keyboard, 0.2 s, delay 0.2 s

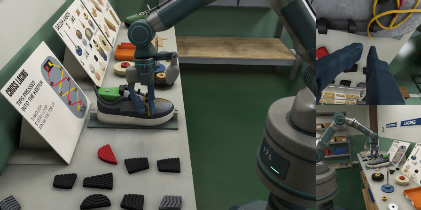R -15 565 842, 10 97 -21, 100 -9 2, 13. Base. Camera 1502, 1 54 84, 100 -2 0

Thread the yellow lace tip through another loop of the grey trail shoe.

-
